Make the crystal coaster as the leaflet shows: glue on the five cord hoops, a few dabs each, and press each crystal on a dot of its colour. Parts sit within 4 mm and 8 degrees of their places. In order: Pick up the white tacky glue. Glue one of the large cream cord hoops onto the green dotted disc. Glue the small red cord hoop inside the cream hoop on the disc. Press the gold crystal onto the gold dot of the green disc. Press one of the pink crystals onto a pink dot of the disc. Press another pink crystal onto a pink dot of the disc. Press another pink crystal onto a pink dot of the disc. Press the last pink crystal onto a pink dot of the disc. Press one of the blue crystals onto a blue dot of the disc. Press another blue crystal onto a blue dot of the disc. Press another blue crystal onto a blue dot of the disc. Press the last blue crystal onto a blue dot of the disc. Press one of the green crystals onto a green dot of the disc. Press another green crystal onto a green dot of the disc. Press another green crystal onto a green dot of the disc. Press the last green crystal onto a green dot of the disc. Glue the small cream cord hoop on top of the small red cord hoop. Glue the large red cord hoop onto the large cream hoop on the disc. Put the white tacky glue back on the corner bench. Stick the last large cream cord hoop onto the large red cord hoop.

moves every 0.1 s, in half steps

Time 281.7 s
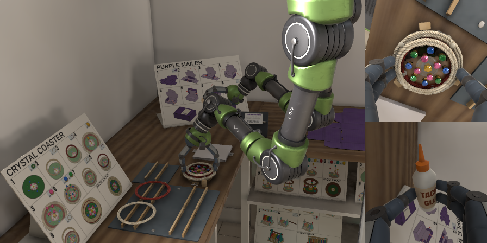C523 R515655681402521500479402495026t500478645i512521646m488522646e609647608 L503683588501600499400501492096t500557645i512444647m488444647e561645515

Lt500504500i500496500m500496500
Lt500505500i500495500m500495500
L501492497t500505500
L501486497t500504500
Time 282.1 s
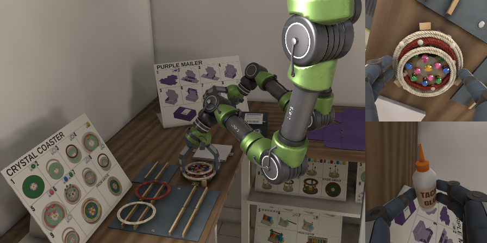C523 R515655681402521500479402495026t500478645i512521646m488522646e609647608 L503683588501600499400501492103t500561646i512440647m488440647e561645515

L502486499t500502500
Lt500499500
L501496497t500499500
hold
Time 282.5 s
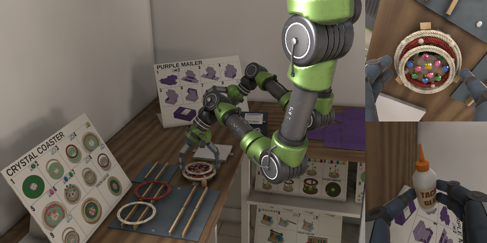C523 R515655681402521500479402495026t500478645i512521646m488522646e609647608 L503682588501600499400501492106t500562646i512439647m488439647e561645516

hold
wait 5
L501498497t500492500i500508500m500508500
Ri500495499 L501496496501500497500t500488500i500512500m500512500
Lt500488500i500512500m500511500
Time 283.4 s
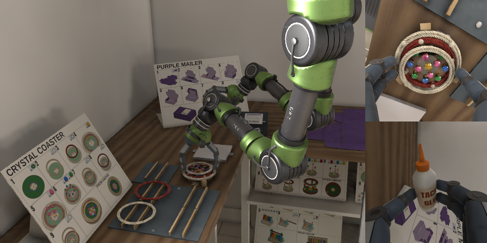C523 R515655681402521500479402495026t500478645i512521646m488522646e609647608 L503681588502600499400502492090t500554646i512447647m488447647e561645516

Lt500497500i500501500m500500499
L501498497t500496500i500503500m500503500
Li500503500m500503500
Lt500496500m500506500
Lt500499500i500501500m500501500
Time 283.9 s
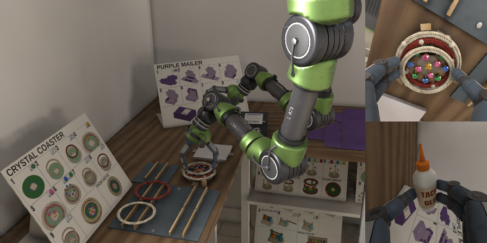C523 R515655681402521500479402495026t500478645i512522646m488522646e609647608 L503681587502600500400502492079t500548646i512452647m488452646e561645516

Lt500495500i500503500m500504500
L501500497t500499500i500501500m500502500
L501504497t500495500i500504500m500505500
L501508497t500501500i500501500m500501500
L501510497t500501500
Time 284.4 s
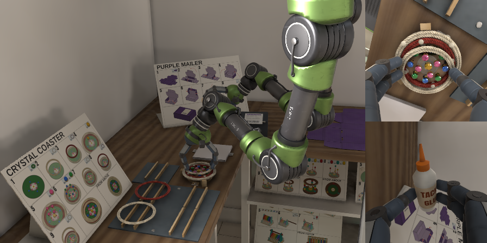C523 R516655681402521500479402495026t500478645i512522646m488522646e609647608 L503681587502600500400502492074t500546646i512455647m488455646e561645516

L501512497m500499500
L501514497
hold
Lt500502500
L501512497m500499501
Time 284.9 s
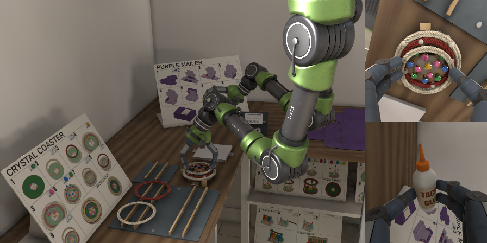C523 R516655681402521500479402495026t500478645i512522646m488522646e609647608 L503682588501600500400501492074t500546645i512455647m488455646e561645516

L501506497
L501500497
L501488497t500503501
L501476497
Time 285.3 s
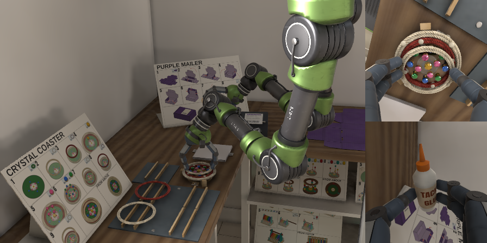C523 R515656681402521500479402495026t500478645i512522646m488522646e608647608 L503681588502600500400502492075t500547645i512455647m488454647e561645516

L501474497t500501500
Lt500499500
Lt500498500
hold
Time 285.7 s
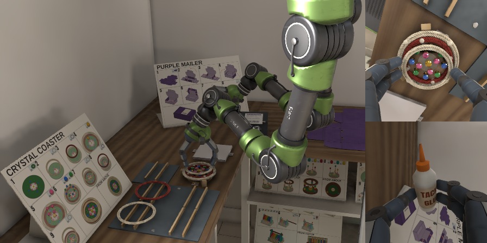C523 R515655681402521500479402495026t500478645i512522646m488522646e609647608 L503678588502600500400502492076t500548646i512455647m488454647e561645516

hold
L500502500500516500500t500505500i500495500m500495500
L501502502500532500500t500513500i500486500m500487500
L501504502500542500500t500515500i500485500m500486500
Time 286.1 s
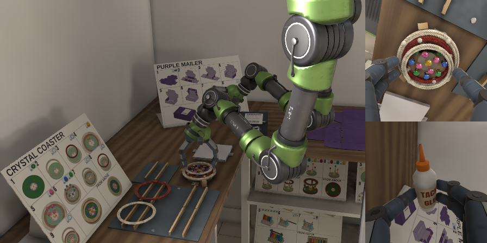C523 R515655681402521500479402495026t500478645i512522646m488522646e609647608 L503679588502600499400502502091t500555646i512447647m488446647e561645516

L501506502499546498500m500490499
L499506504501546497500
L499506504501548497500
L499506504502548499500m500499500
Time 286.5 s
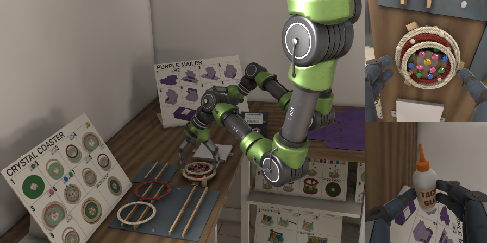C523 R515655681402521500479402495026t500478645i512522646m488522646e609647608 L503680589503600498403504526105t500562646i512440647m488440647e561645513

L499506504502546499500
L499506504500546500500
L499506504500546500500
L499506504500546500500
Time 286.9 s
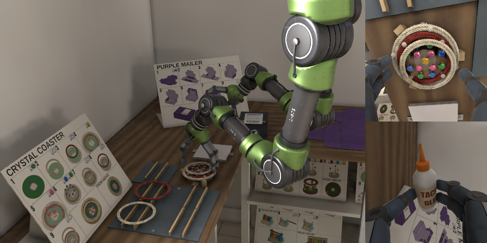C523 R515655681402521500479402495026t500478645i512522646m488522646e609647608 L503681590503600497414504551106t500562646i512439647m488439647e562646512

L499506503502544499500
L499502503502532499500
L500500500
hold
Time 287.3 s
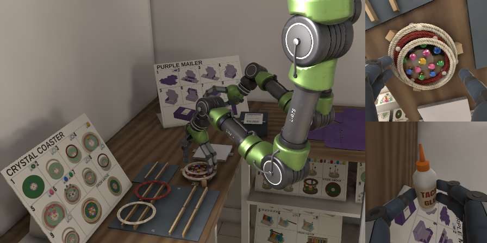C523 R515655681402521500479402495026t500478645i512522646m488522646e609647608 L503682591503600497426504567106t500562646i512439647m488439647e562646511

hold
hold
L501506497
L503512495
L503514495
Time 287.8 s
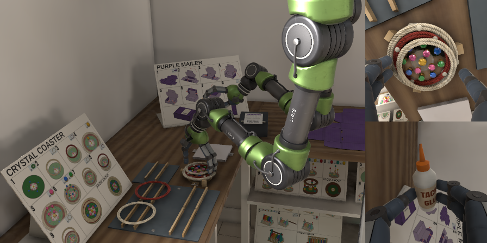C523 R515655681402521500479402495026t500478645i512522646m488522646e609647608 L503683590503600497426504567106t500562646i512439647m488439647e562646511

L501510497
hold
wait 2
Lt500497500i500504500m500504500
Lt500496500i500505500m500505500
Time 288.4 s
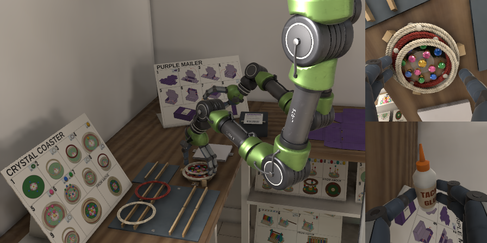C523 R515655681402521500479402495026t500478645i512522646m488522646e609647608 L503684590503600497426504567105t500562646i512439647m488440647e562646510

Lm500505500
Lt500496500i500505500m500505500
L501500497t500496500i500505500m500505500
Li500505500m500505500
Lt500502500i500505500m500506500
L501500497500500500500t500498500i500502500m500502500
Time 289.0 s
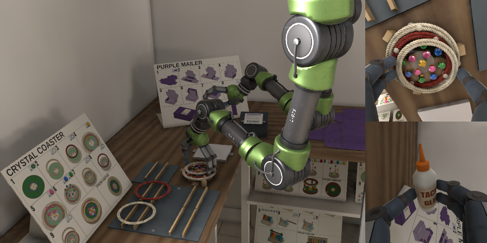C523 R515655681402521500479402495026t500478645i512522646m488522646e609647608 L503684590503600497426504567095t500559646i512446646m488446646e562646510

Lt500494501i500503501m500504501
Lt500489501i500505501m500506501
Lt500489501i500507501m500507501
Rm500492497
Li500508501m500508501
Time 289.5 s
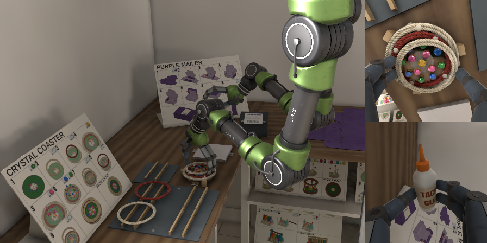C523 R515655681402521500479402495026t500478645i512521646m488521646e609647608 L503684591503600497426504567093t500556646i512446647m488446646e562646511

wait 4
L501498497
hold
L501496497
L501494497
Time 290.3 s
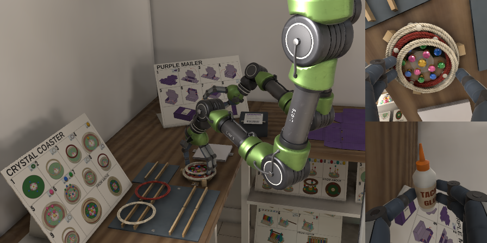C523 R515655681402521500479402495026t500478645i512521646m488521646e609647608 L503684590503600497426504567093t500556646i512446647m488447647e562646511

hold
hold
hold
hold
L501498496504496499500
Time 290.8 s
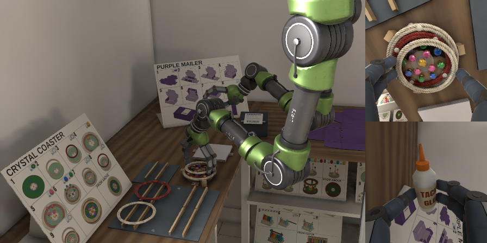C523 R515655681402521500479402495026t500478645i512521646m488521646e609647608 L503683590503600497426504567093t500556646i512446647m488447647e562646511

L501498491508494499500
L502498487508488499500
L503498482504484501500
L503500482503484501500
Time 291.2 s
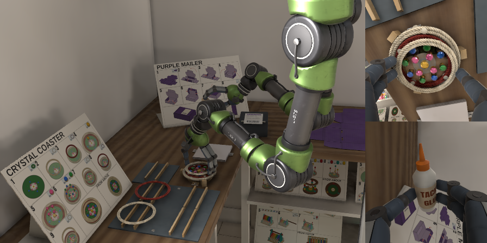C523 R515655681402521500479402495026t500478645i512521646m488521646e609647608 L503683589503600501422502562093t500556646i512446647m488447647e563646508

L504500486500486500500
L503502491
hold
L501502496500498500500
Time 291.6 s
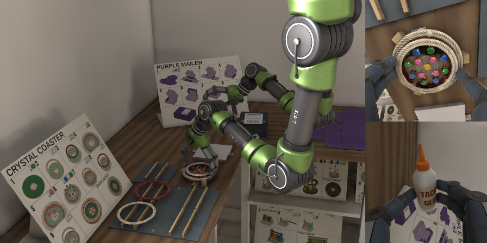C523 R515655681402521500479402495026t500478645i512521646m488521646e609647608 L503683587503600501419502558093t500556646i512446647m488447647e564647507

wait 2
Lt500493500i500505500m500506500
Lt500498500i500502500m500502500
Lt500501500i500499500m500499500
Lt500502500i500498500m500498500
L499500498t500503500i500497500m500497500
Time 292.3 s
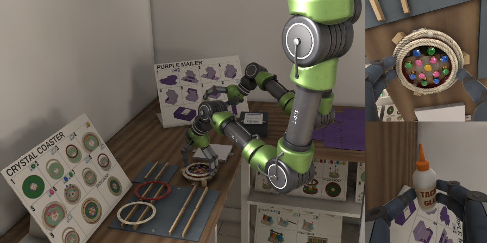C523 R515655681402521500479402495026t500478645i512521646m488521646e609647608 L503683587503600501419502558096t500558645i512445647m488445647e564647507

Lt500504500i500496500m500496500
Lt500504500
Lt500504500
Lt500504500
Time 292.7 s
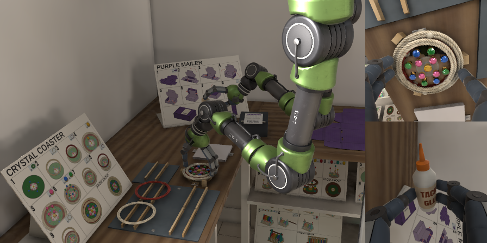C523 R515655681402521500479402495026t500478645i512521646m488521646e609647608 L503683587503600501419502558102t500561646i512441647m488442647e564647507

Li500499500m500499500
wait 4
Lt500500501
hold
Lt500499501
Lt500499500
Lt500499500
Lt500499500
Lt500498500
Ri500494498m500493498
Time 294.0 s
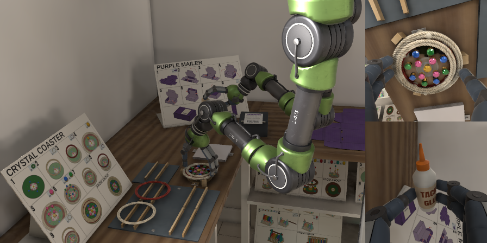C523 R515655681402521500479402495026t500478645i512521646m488521646e609647608 L503683587503600501419502558105t500563646i512441647m488441647e564647507

hold
L504496499498500501500
L504488499496500501500
L504484499494500502500t500498500
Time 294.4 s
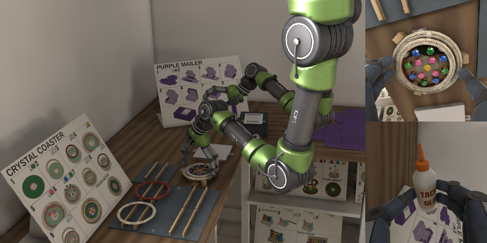C523 R515655681402521500479402495026t500478645i512521646m488521646e609647608 L503683587502600500419502558104t500562646i512441647m488441647e564647507

Lt500499500i500499500m500499500
L502492499m500498500
L502496499t500501500
Li500499500
hold
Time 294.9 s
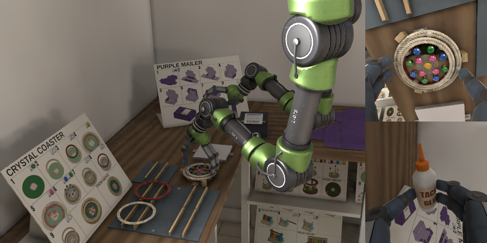C523 R515655681402521500479402495026t500478645i512521646m488521646e609647608 L503681587502600498419503558105t500561646i512440647m488439647e563646508

Lt500498500i500503500m500504500
Lt500490500i500511500m500511500
Lm500511500
Lt500490500i500511500m500511500
Lt500497499i500504500m500504500
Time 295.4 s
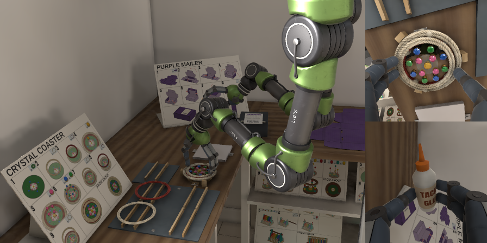C523 R515655681402521500479402495026t500478645i512521646m488521646e609647608 L503681588502600498419503558085t500552646i512450647m488450647e563646508

Lt500497500i500504500m500504500
Lt500497500
Lt500498500
Lt500494500i500504500m500505500
Lt500500499i500501500m500501500
Lt500496500i500504500m500504500
Lt500501500i500499500m500499500
hold
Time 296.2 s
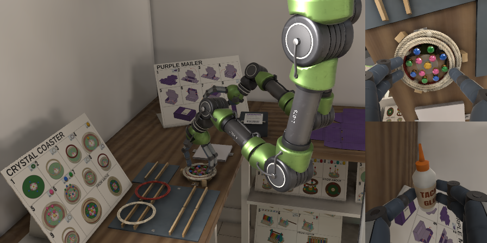C523 R515655681402521500479402495026t500478645i512521646m488521646e609647608 L503681588502600499419503558074t500546646i512455647m488456647e563646508

Lm500498500
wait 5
L501502497
L501506497
L501510497
L499510498
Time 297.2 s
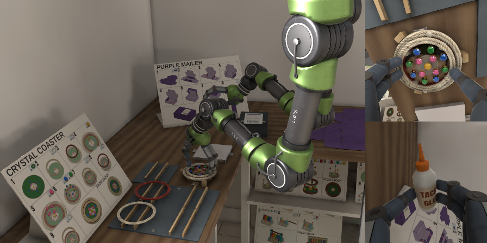C523 R515655681402521500479402495026t500478645i512521646m488521646e609647608 L503682588502600499419502558075t500547646i512455647m488455647e564646508

L501508497
hold
L501508497
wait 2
L501502497
L501494497500498500500i500501500
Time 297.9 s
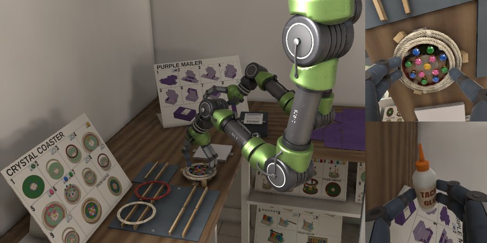C523 R516655681402521500479402495026t500478645i512521646m488521646e609647608 L503682588502600499419503558075t500546646i512454647m488454647e563646509

L500480494501486502500
L497466490501476502500
L498468492503476501500
hold
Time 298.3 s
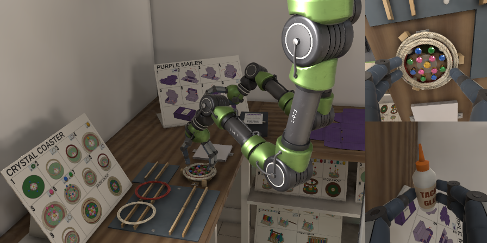C523 R515655681402521500479402495026t500478645i512521646m488521646e609647608 L503678587502600499413502550075t500547646i512455647m488455647e563646509

hold
hold
hold
R479504454512494498500 L467498477498484501500t500509500i500491500m500491500
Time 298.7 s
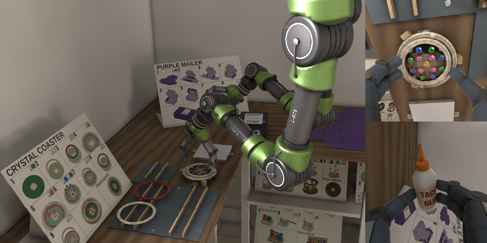C523 R515655681402521500479402495026t500478645i512521646m488521646e609647608 L503678587502600500412502547075t500547646i512455647m488455647e563646509

R456508409525488498500 L435498453498468501500t500517500i500483500m500483500
R437510373534482495500 L408500435500456500500t500523500i500480501m500476500
R431508362541480496500 L400500429501454502500t500521499i500483500m500479499
R431506360544476494500 L398500430501452502500t500513499i500488500m500487499
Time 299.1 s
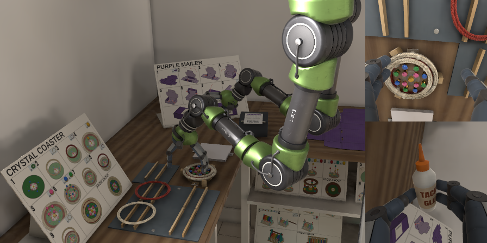C523 R507657664403523496478405477026t500478645i512521646m488521646e612648600 L490678578502600500404502528120t500569646i512434647m488431647e560646510

R434506359548474493500 L399498431499452503500i500492499
R437506361553470494500 L406500435498454501500
R439508360556468497500 L412500440499458503500
R439512360558464498500 L425500448499464503500
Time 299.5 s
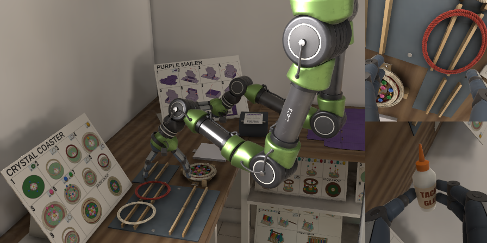C523 R495659641405530488481417448026t500478645i512521646m488521646e617648595 L474678568502600500400502502126t500575645i512427647m488426646e553644512

R441514359561462502500 L436502455501470502500
R445520358564458503500 L454508466500478500500
R450524361562456503500 L467514475500484500500
R456528367558456505500 L483514486
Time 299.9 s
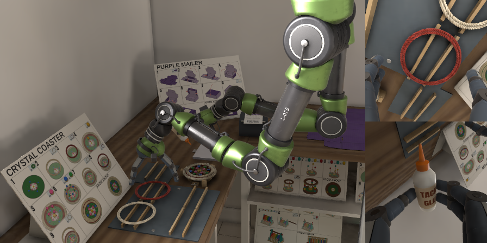C523 R486662617409535478497442419026t500478645i512521646m488521646e619648596 L464679561502600500401502487126t500575645i512427647m488426646e548643513

R463530377552460506500
R473530393544464507500
R482528409537468505500
R487524426528472504500
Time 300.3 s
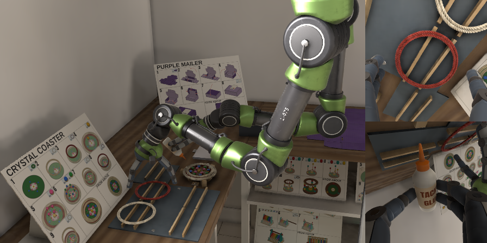C523 R480668598414540469517466407026t500478645i512521646m488521646e617648596 L463680560501600500401501485126t500575645i512427647m488426646e548643513

R491518440522478503500
R494512462513486502500
hold
Rt500509497i500495499m500494499
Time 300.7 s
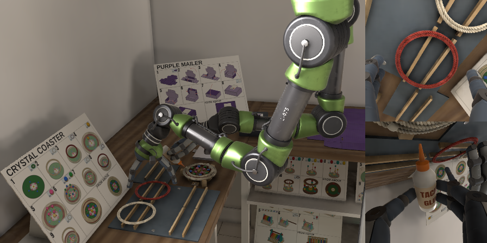C523 R479671591416542465527476407026t500478645i512521646m488521646e616648596 L463680560501600500401501485126t500575645i512427647m488426646e548643513

hold
hold
hold
R502498499
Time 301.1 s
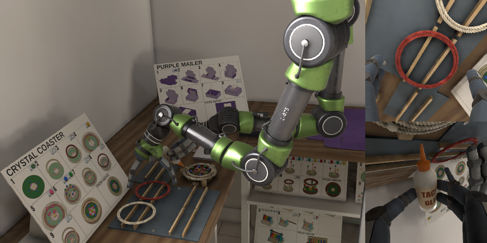C523 R479671590416542465527476407026t500479645i512522647m488522647e616648596 L463680561501600500401501485126t500575645i512427647m488426646e548643513

hold
L503498501
hold
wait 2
R500504500 L499522498t500495500i500504500m500505500
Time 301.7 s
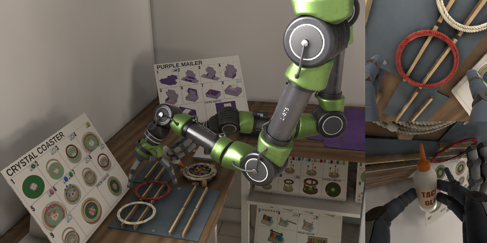C523 R479671590416542465527476407026t500479645i512522647m488522647e616648596 L463680561501600500401501485126t500575645i512427647m488426646e548643513

R500510500503500501500 L499544498t500494500i500505500m500506500
R500514500 L501544497i500505500m500505500
R500516500 Lt500495500i500504500m500505500
R500512500500500500500 Lt500495500i500505500m500505500
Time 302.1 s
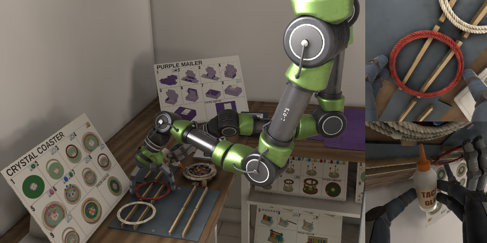C523 R478673591416542465527477407026t500479645i512522647m488522647e616648596 L463687561501600500401501485119t500568645i512433647m488433647e549643512

R502506499 Lt500495500m500505500
R502502499 L502500499t500500501i500504500m500500501
R502498499 Lt500496501i500501500m500503501
R507490502 Lt500492502i500504501m500506501
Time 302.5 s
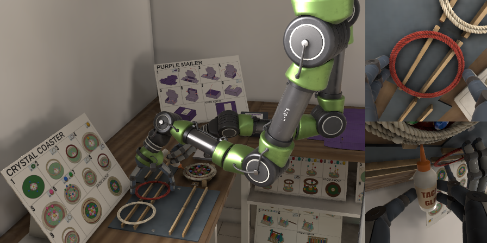C523 R478674591416542465527477407026t500479645i512522647m488522647e616648596 L463687561501600500401501485115t500567645i512435646m488435647e549643512

R515482508 Lt500488502i500506502m500508501
R539484525 Li500507502
R564490543t500507498i500493498m500492498 Li500508502m500509502
R585496555
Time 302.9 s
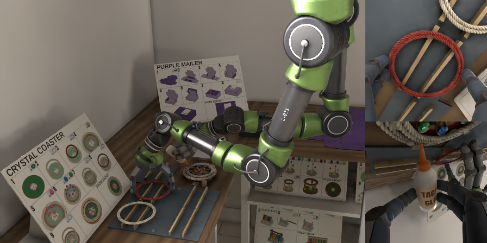C523 R485672595416542465527477407026t500479645i512522647m488522647e621648596 L463687561501600500401501485113t500565646i512435647m488435646e549643512

R587498556
R561506540
R529512518 L502492499
R505514503 L505460503
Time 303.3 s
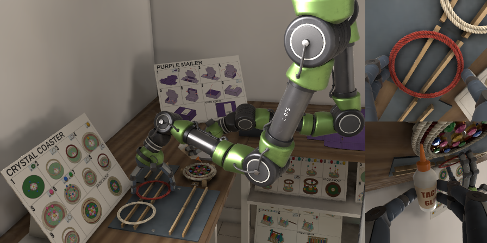C523 R494673602416542465527477407026t500479645i512522647m488522647e632646595 L464686561501600500401501485113t500565646i512435647m488435646e549643512

L515428508
L545426523
R502498499 L577448538
R504486499 L602476550
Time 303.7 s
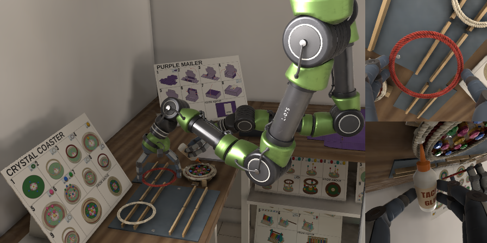C523 R494674601416542465527477407026t500479645i512522647m488522647e631646595 L471676565501600500401501485113t500565646i512435647m488435646e550643513

R504474505497504499500 L610492555
R504458541482518497500 L610498555
R504448580463534497500 L610500555500500500500
R511446614450546495500 L603500553
